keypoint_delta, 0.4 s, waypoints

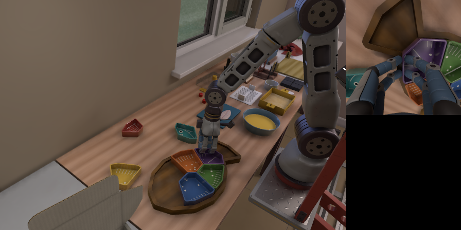R 191 705 775, 0 100 -5, 7 -5 -100, 4, tips 18 -9 145, 18 10 146, -18 9 146, -18 -10 146. Base. Camera 752, 5 58 81, 100 -8 0

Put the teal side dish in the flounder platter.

R493464519499501522502499475t500488502i500512501m500513500r500488501 B500499500
